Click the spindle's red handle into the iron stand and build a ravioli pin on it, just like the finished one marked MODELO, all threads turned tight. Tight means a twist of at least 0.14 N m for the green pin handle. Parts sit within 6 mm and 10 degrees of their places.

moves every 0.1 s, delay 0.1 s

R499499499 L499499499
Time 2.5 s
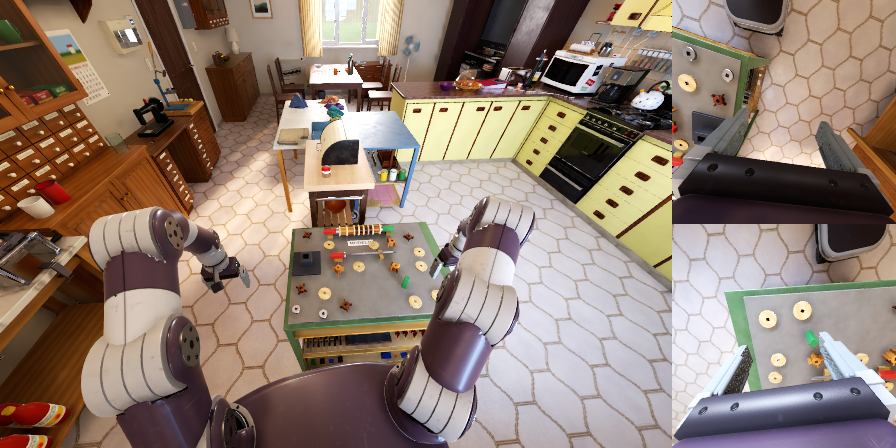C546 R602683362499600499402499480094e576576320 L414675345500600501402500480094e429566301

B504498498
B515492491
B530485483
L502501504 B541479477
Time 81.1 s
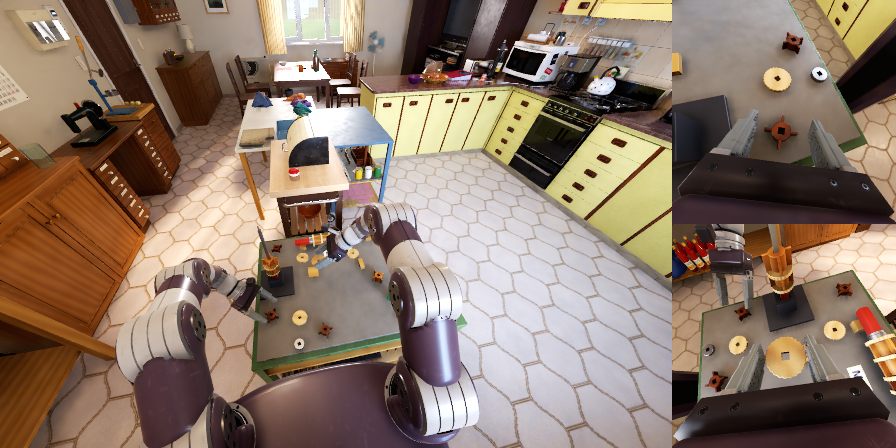C546 R478675375429570493490500599056e529585331 L441708338570569481474499403071e418613310

R469450496500496501500
R469450497500497501500
R469451497500497501500
R469450497500496500500
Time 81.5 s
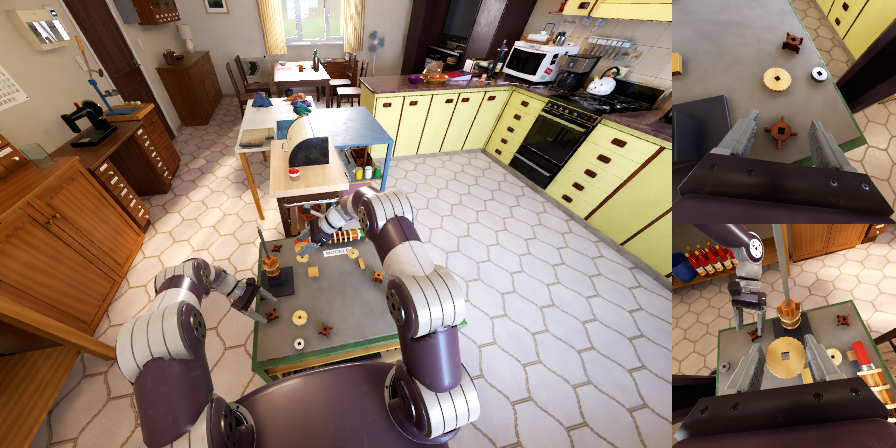C546 R465654374429570490485500599056e524575325 L441708338570569481474499403071e418613310

R469450496500496500500
R471453496500497501500
R474458497500497501500
R479465498
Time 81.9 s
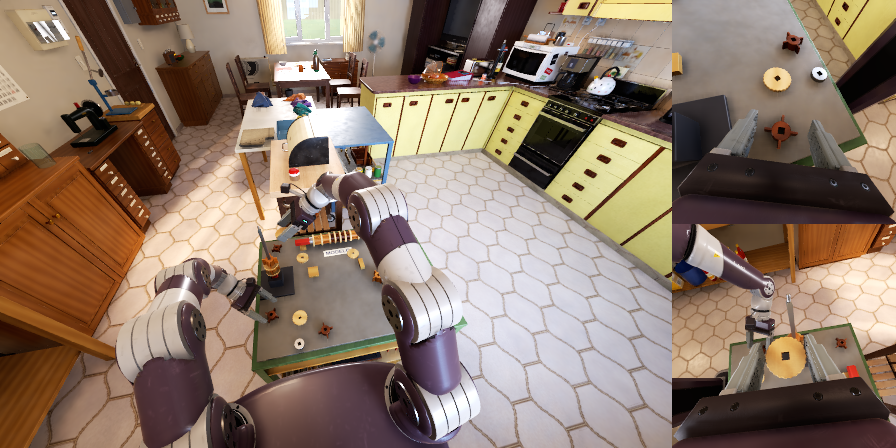C546 R452634373430570486480500598056e519569321 L441708338570569481474499403071e418613310

R485476498500498501500
R491484498
R497491499
R500496499500500500500
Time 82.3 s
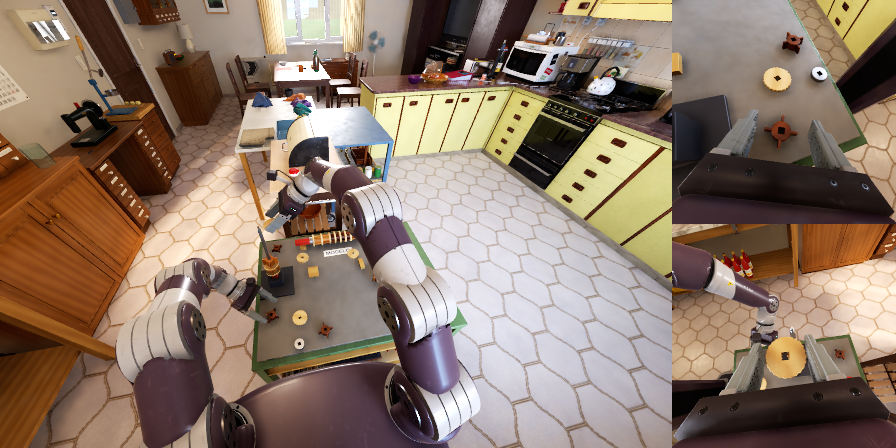C546 R448627372430570485478500598056e517569320 L441708338570569481474499403071e418613310

hold
hold
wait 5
R502500499
hold
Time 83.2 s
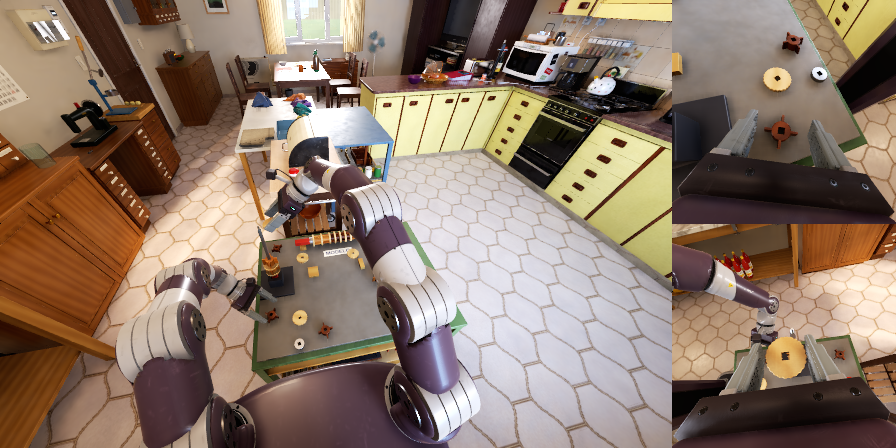C546 R448627372430570485478500598056e517569320 L441708338570569481474499403071e418613310

R502499499
hold
hold
R497499499 L502504499
R491499500 L503510499
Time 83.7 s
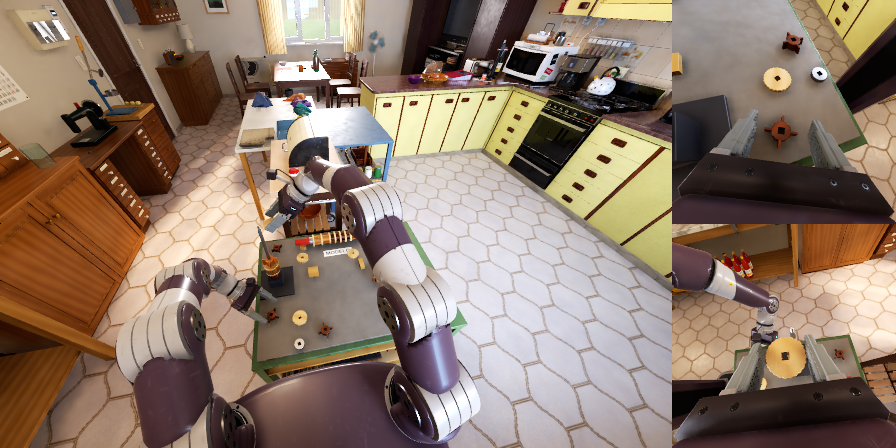C546 R447627372430570485478500598056e516569321 L441708338570569481474499403071e418614310

R482500501 L504516499
R476500501 L504518499
R478502501 L503514499
R483503500 L502508499501499501477
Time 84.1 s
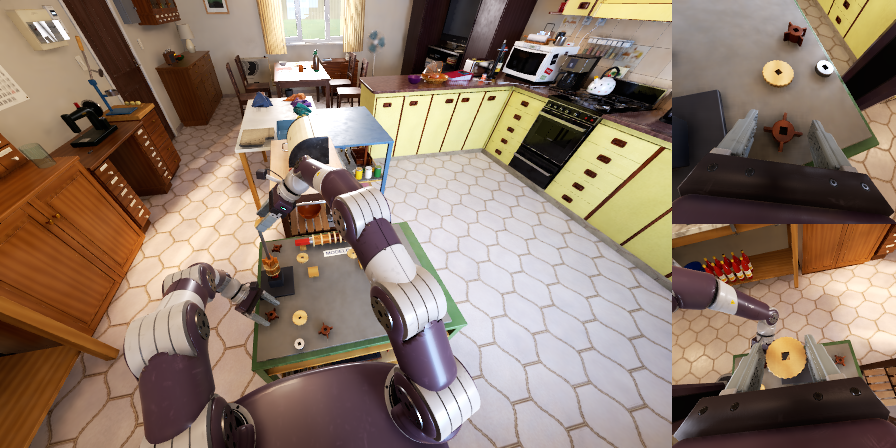C546 R438628373430570484478500598056e511573322 L443715338570569481474499403071e419620311

R491505499 L501503499
R497507499
R500506499
R501504499 L501500499500500500493
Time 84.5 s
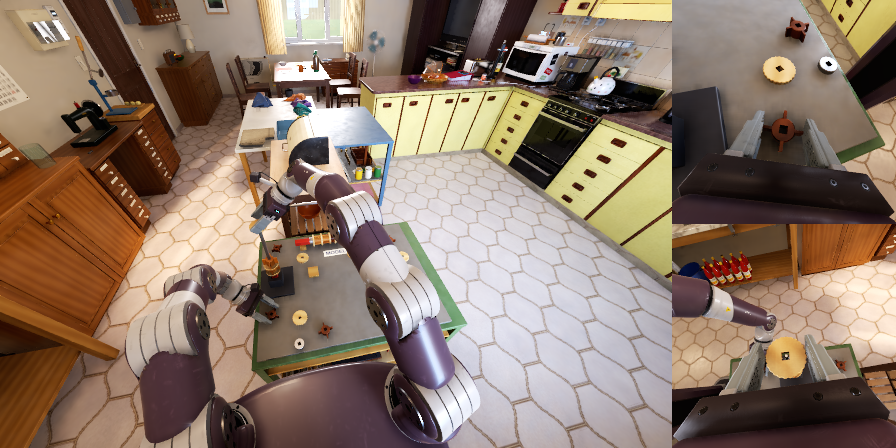C546 R435631373430570485478500598056e509576323 L442716338570569482475500403054e419620311

L501500499500500500504
hold
hold
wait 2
R501502499 L501495499
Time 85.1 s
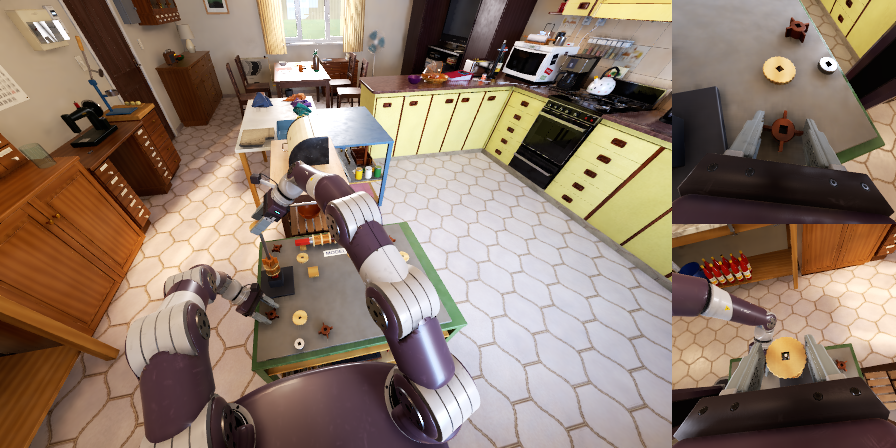C546 R435631373430570485478500598056e509576323 L442716338570569482475500403054e418620311

R501505499 L501488500
R501513499 L500477502500499500500
R502521499 L498468504
R502532498 L496458507500497500500
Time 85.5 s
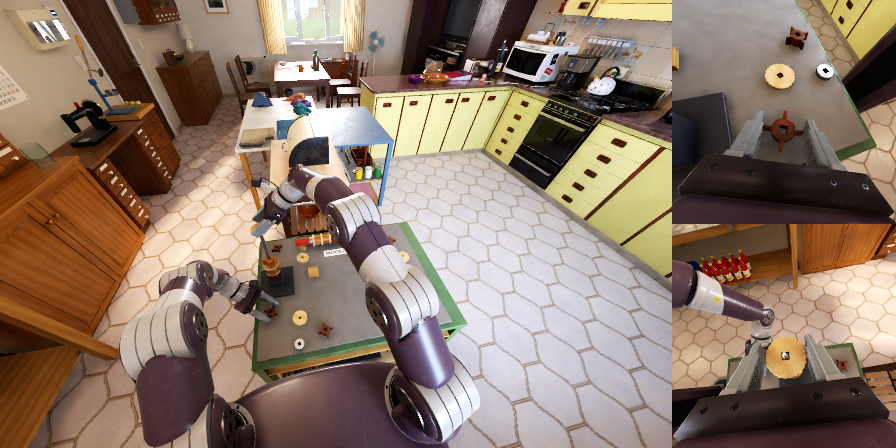C546 R435637373430570484478500598056e509578324 L442708339570570483476500403054e419613310

R502539499 L495450511500496500500
R502544499 L494445514500495499500
R502545499 L492442516499494499500
R502545499 L491441517499493499500
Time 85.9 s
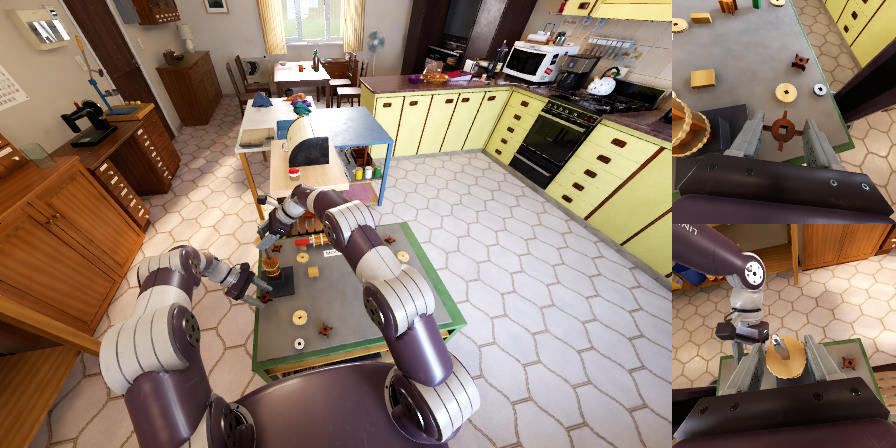C546 R436655373430570484478500598056e507587327 L439686345571570489484500401054e419597307

R502542499 L491442518500493500500
R502535499 L491442518500494500500
R502527499 L492441518500494500500
R502516499 L492442518500493499500
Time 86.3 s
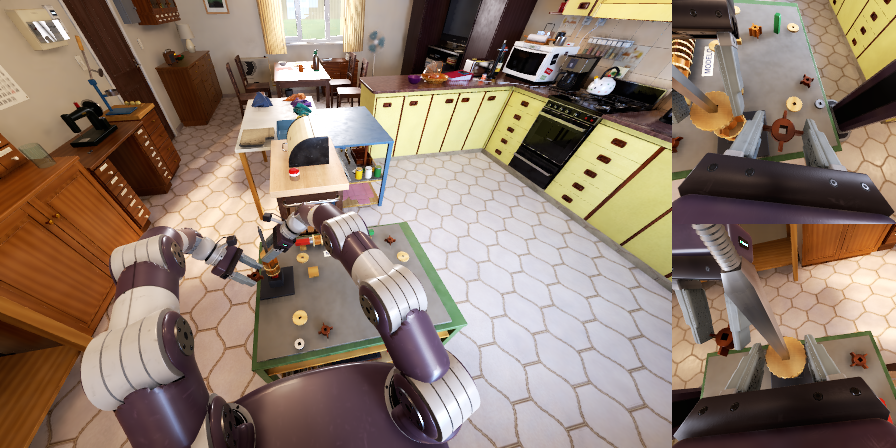C546 R436671373430570484478500598057e506596329 L435662352571570495493500400054e419583304

R502508499500500500517 L493442519500492499500
L494443522499491499500
L496447524500490500500
L498455523500490500500
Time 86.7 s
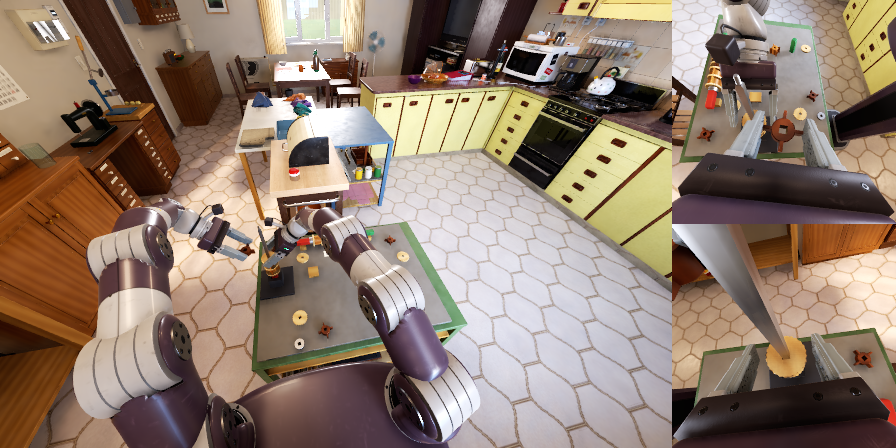C546 R436673373430570484478500598074e506598330 L432638362572570504506500400054e420575301

L499462520500491499500
R505498500 L500473516500493499500
R510497501 L501483511501495500500
R519496503 L502491505501497500500
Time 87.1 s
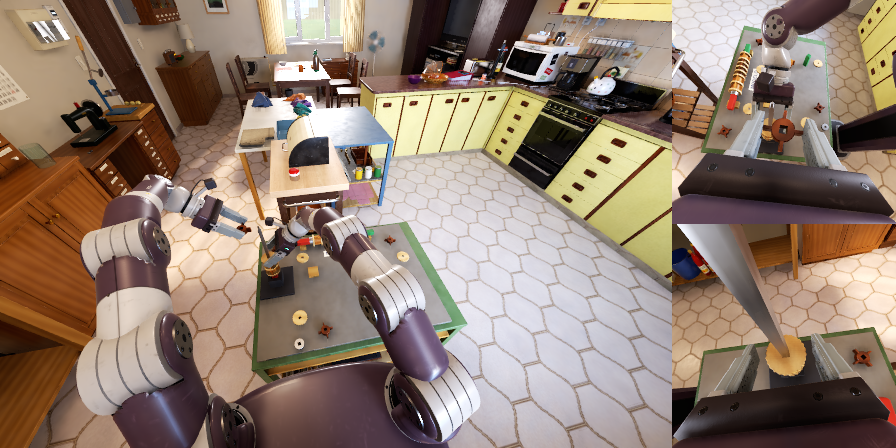C546 R438673374430570484478500598074e507597330 L431627369571569511516499401054e420573302

R527496506500502500500
R534499509500505500500
R540504513500508500500
R544511517500512500500
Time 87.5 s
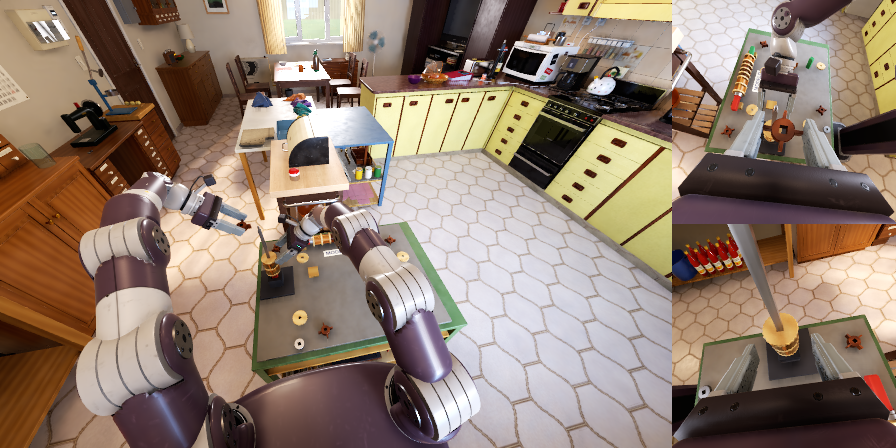C546 R451673378429570489485500599074e515593331 L431626369571569513517500402054e420573302

R545517520500515500500
R547523522500518500500
R547525523500519499500
R547526524500520499500
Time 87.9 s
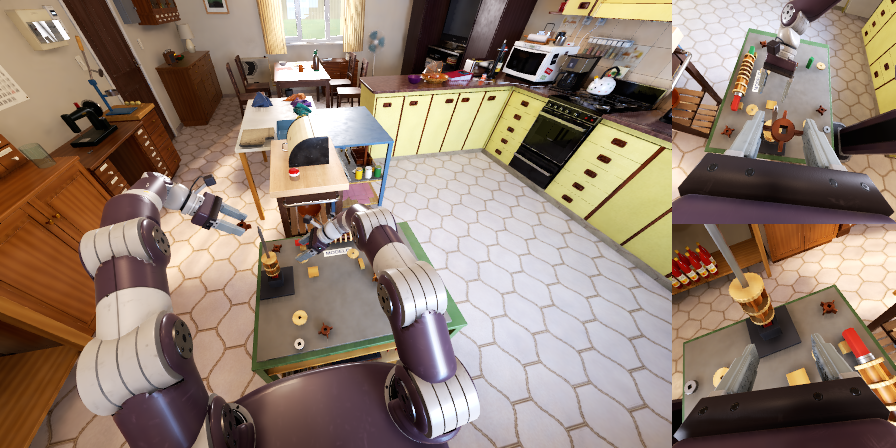C546 R470682387429570507510500600074e525595334 L431626369571569513517500402054e420573301

R547527524500520500500
R548527523500520500500
R548526523501521499500
R548526524501521499500
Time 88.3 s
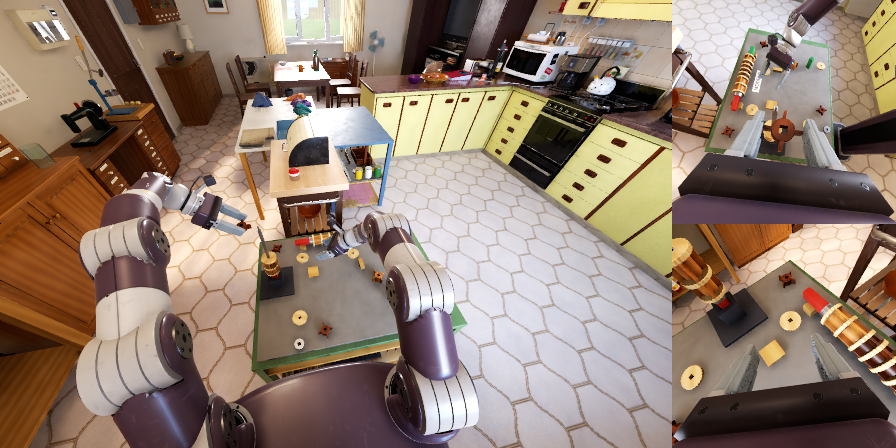C546 R490693397434570527538500593074e534601336 L431626369571569513517500402054e420573301

R548526524500521499500
R548526523500520500500
R546525522501520500500
R541522520501518499500
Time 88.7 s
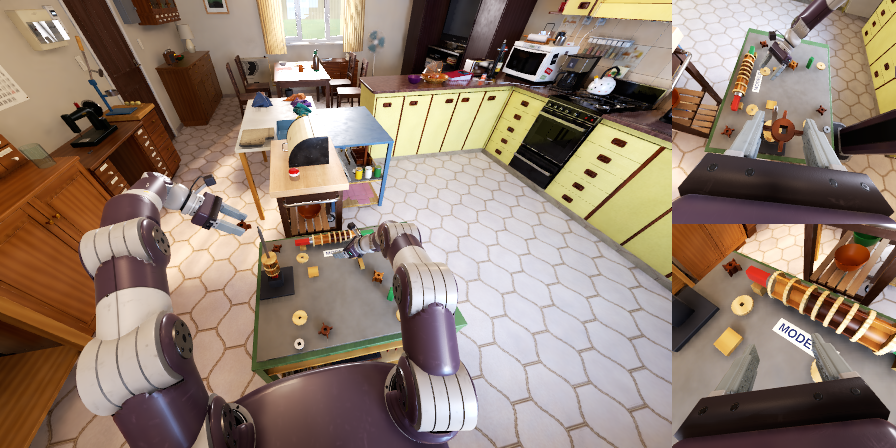C546 R510705407444570545563501578074e542611337 L431626369571569513517500402054e420573301

R533517516501515499500
R524512511501510500500
R515507507500507500500
R507502503
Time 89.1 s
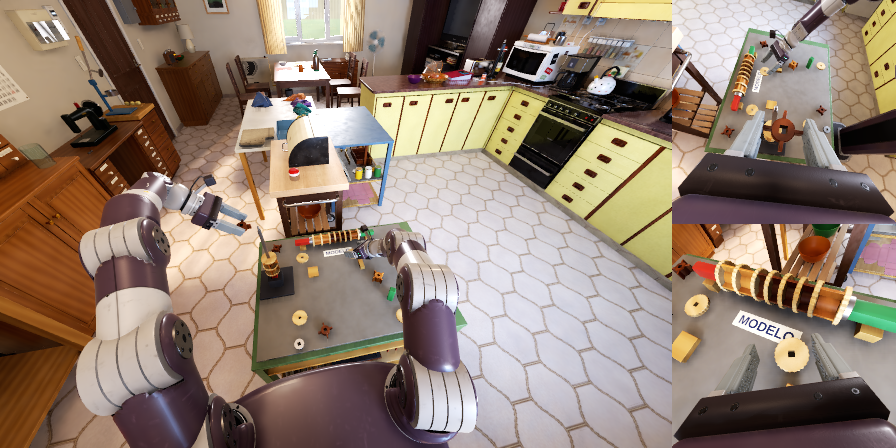C546 R521711413452570553575500567074e546617337 L431626369571569513517500402054e420573301

R502500501
hold
hold
L500499499
hold
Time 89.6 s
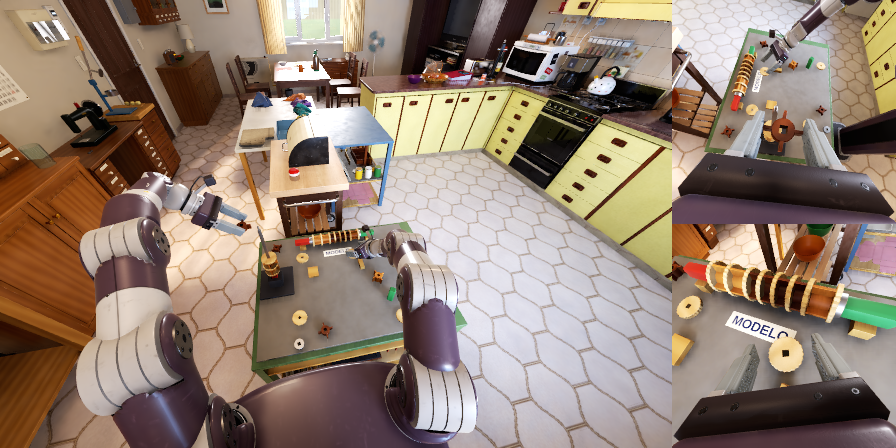C546 R521711413453570553575500566074e546617337 L431626369571569512517500402054e420573301

hold
R499499499
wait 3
R498502500 L505499501
R497507501 L510499504
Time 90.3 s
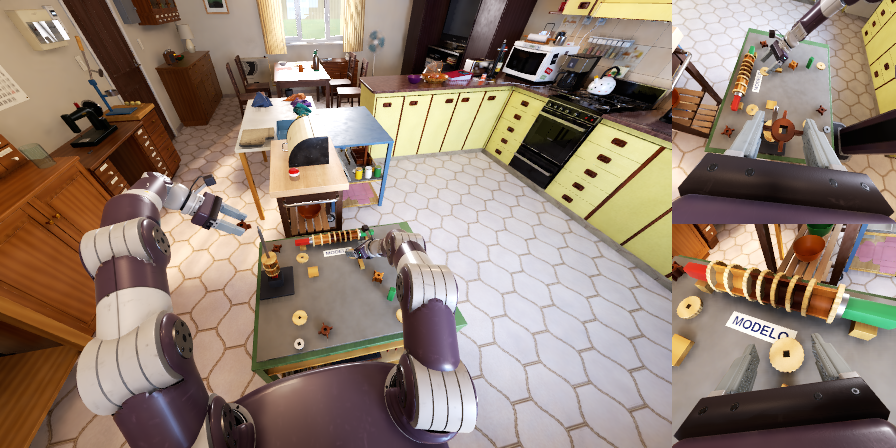C546 R521711413453570554575500566074e546618337 L431626369571569512517500402054e420573302

R497511502 L516500507
R498512503 L520501509
R498510501 L520502509
R499506500501500500477 L515503507
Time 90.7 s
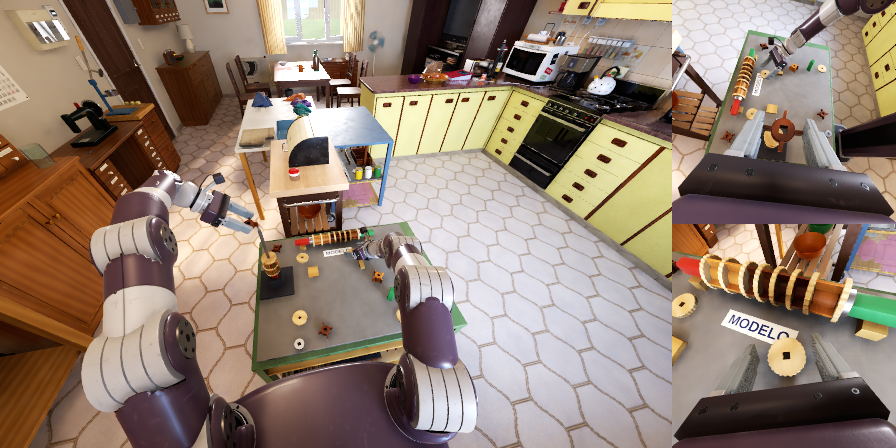C546 R520716415453570553575500566074e545623338 L438626373571569512517500402054e424573304

L508505503
L503507500
L501507498
L500505498
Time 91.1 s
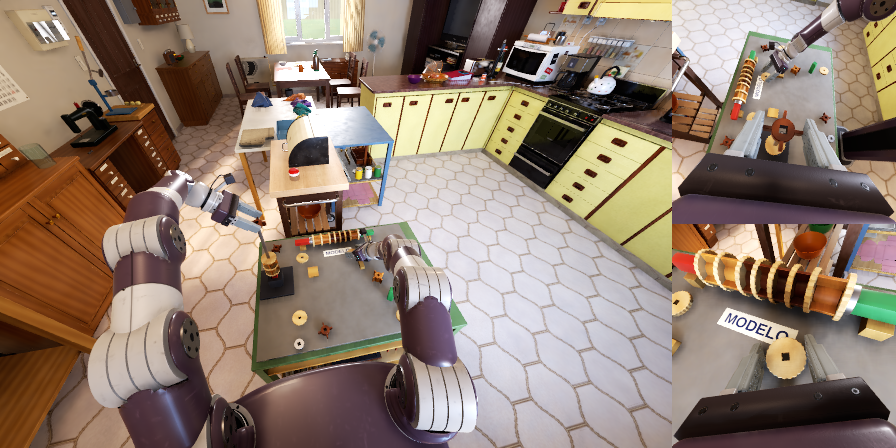C546 R519717415453570554575500566056e545624338 L441629375571569512517500402054e424574305

R500499498500500500493
hold
L500499499
R500499499
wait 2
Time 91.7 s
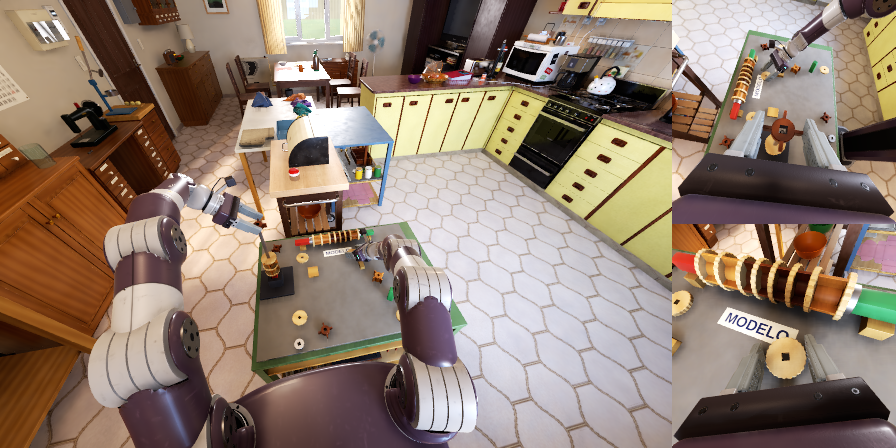C546 R519717415453570554575500566056e545624338 L441630375571569512517500402054e424575305

hold
L499499498
hold
L500499498
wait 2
R500494499 L500501499
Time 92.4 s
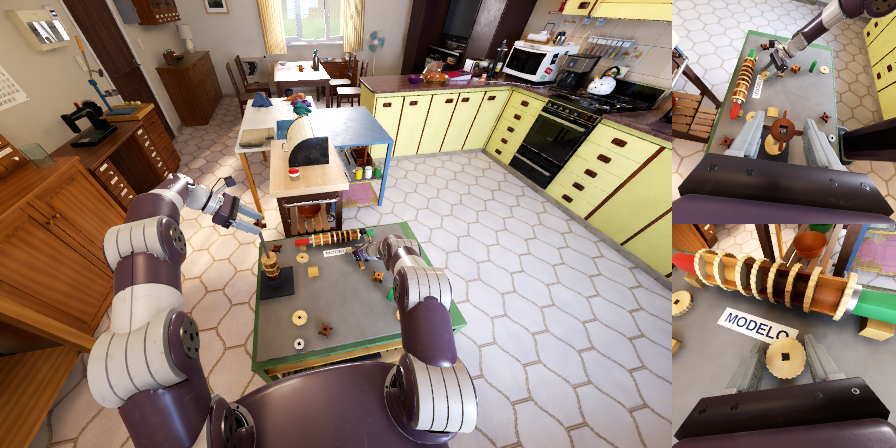C546 R519717415453570554575500566056e545624338 L441630374571569512517500402054e424574305

R499488498 L500505499
R494479496500498500500 L500513498
R489471493500495500500 L501521498
R482464489500492500500 L501530498
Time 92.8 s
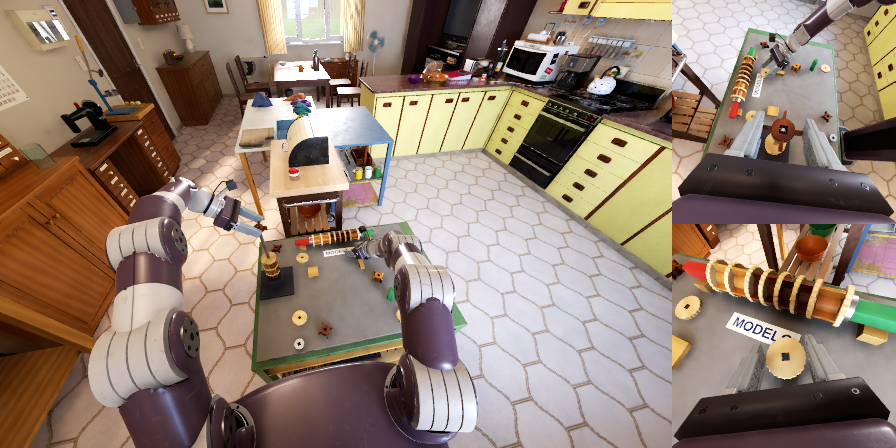C546 R517710413452570553573500568056e544617337 L441636374571569512517500402054e424577305

R475459485500489500500 L501538499
R467456481500486500500 L501542499
R462455478499484501500 L501544498
R460455477499483501500 L501543498
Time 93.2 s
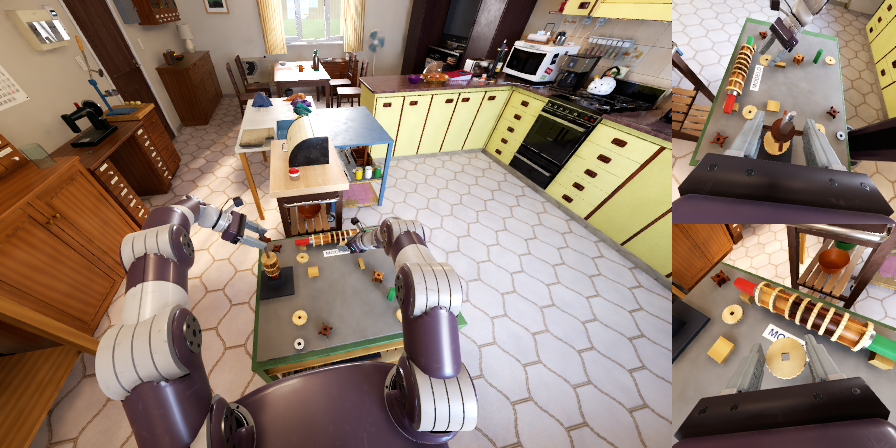C546 R505692406443570543560499580056e540600335 L441653375571569512517500402054e423585309

R461456476499483500500 L501540499
R461456476500482500500 L501533499
R461455476500482500500 L501525499
R461455476499482501500 L501516499
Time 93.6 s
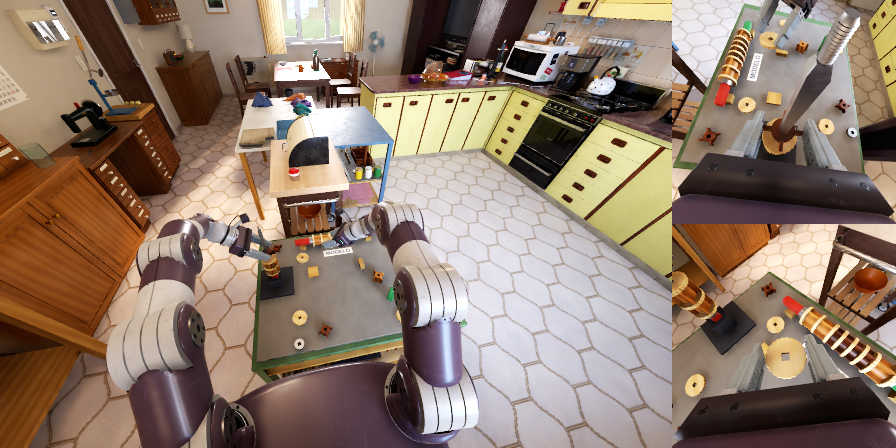C546 R488674397434570528539499592056e534585330 L441668375571569512517500402054e422593311

R461455476499483501500 L501507498500500501517
R462455476500483500500 L501502499
R462455475500483500500
R461455475499482501500
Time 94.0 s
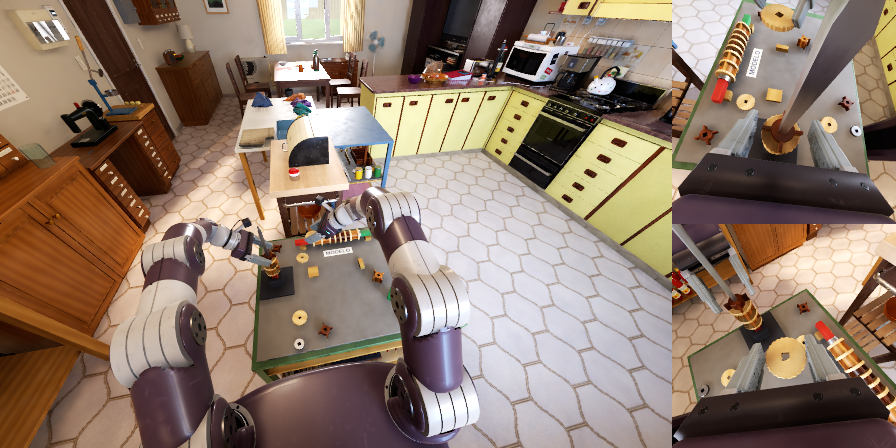C546 R472656387430570511515499599056e527575325 L441670375571569512517500402071e422595312

R462456476499482501500 L500498498
R463456477500483500500 L496498498
R464456477500484500500 L491497497
R469462479500486500500 L485494494
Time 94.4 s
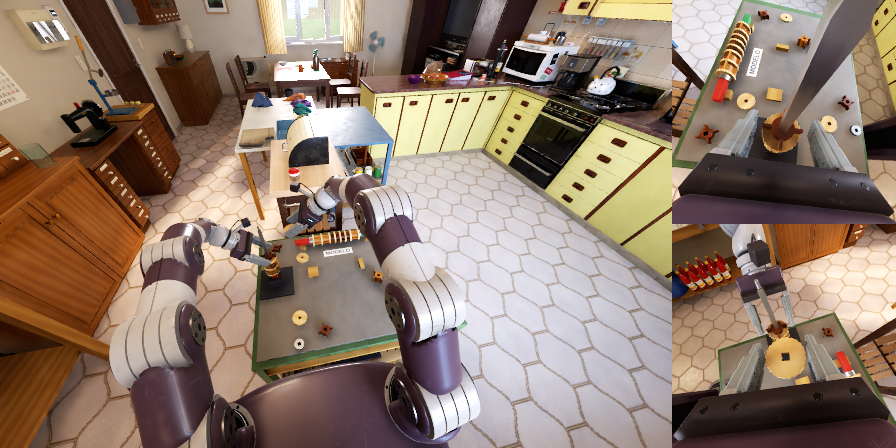C546 R456638378429570494491500600056e520570322 L439669374571569512517500402071e421594312

R475468482500488501500 L480492490
R482477487500491501500 L480490482
R489485492499494501500 L484489473500501500500
R495492495 L495490464500502500500
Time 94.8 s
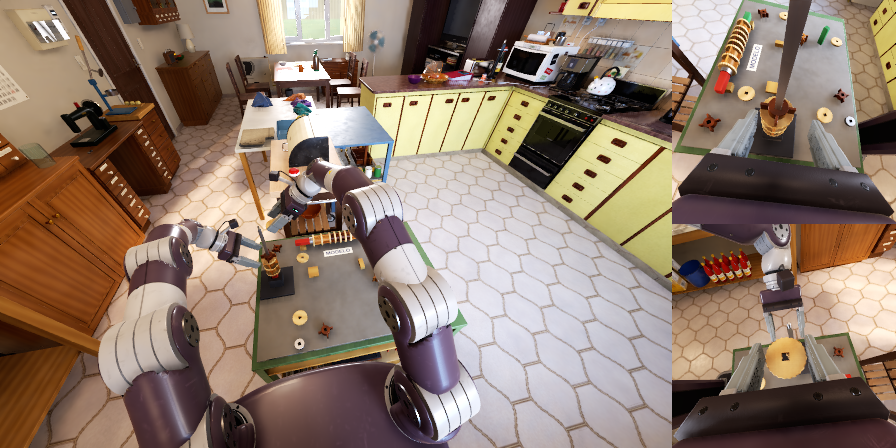C546 R448628373430570484477500597056e517569321 L431666367571569513517500402071e417590307

R500497498500499500500 L506493459499504500500
L518500458499506500500
L528508462500507500500
L536518468500509500500
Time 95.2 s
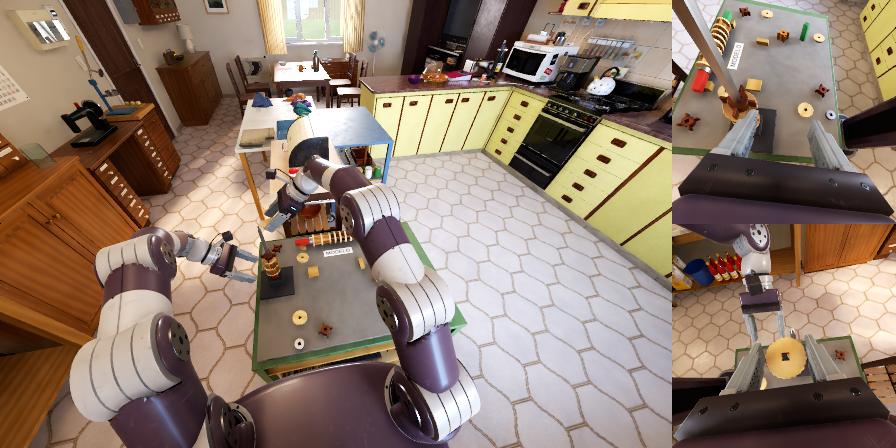C546 R447627373431570483476500597056e516570322 L437666351572569508511500401071e419581300

L542526473499511500500
L544530477499512500500
R501499499 L545532479500512500500
L545532479500512500500
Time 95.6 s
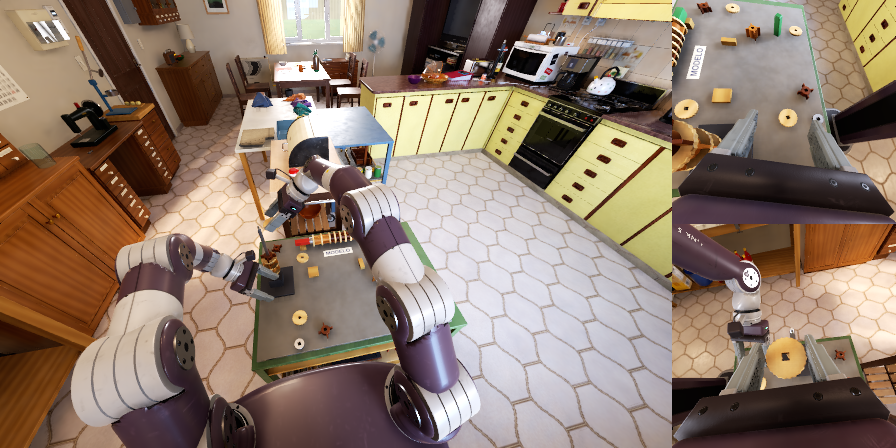C546 R447627373431570483477500597056e516570321 L455679341572569496494500400071e427585303

L545532478500511500500
L544532479500511500500
L544532480500511500500
L544532480500511500500
